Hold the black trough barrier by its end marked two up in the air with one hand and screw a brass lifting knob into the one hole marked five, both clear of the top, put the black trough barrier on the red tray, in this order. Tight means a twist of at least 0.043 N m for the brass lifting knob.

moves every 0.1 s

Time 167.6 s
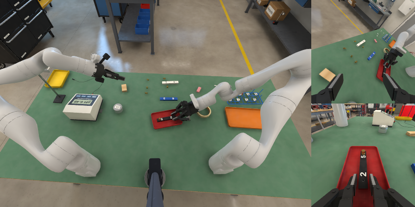C556 R528699356419555482478500598028e649600361 L451651392575562524558457431085e325613331

R500493500
R502485501
R504474502
R508466504500500500540e495460481
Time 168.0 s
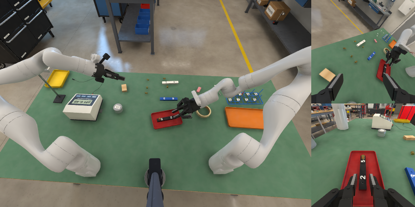C556 R529692356419555482478500598028e649593358 L451651392575562524558457431085e325613331

R512464506500500500540
R516467508500500500540
R517473509500499500540
R515480508
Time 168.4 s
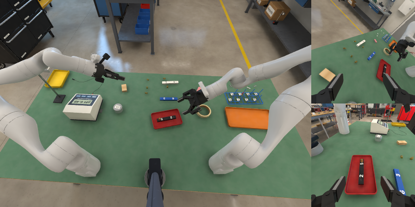C556 R536677360419556482478500597084e647576347 L451651392575562524558457431085e325613331

R511487506500500501500
R507493503
hold
hold
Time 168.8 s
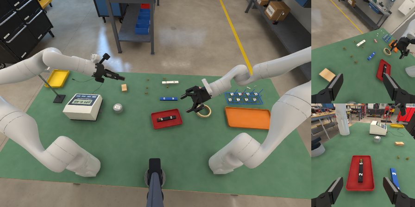C556 R539674361419555482478500598085e647573343 L451651392575562524558457431085e325613331

hold
hold
hold
hold
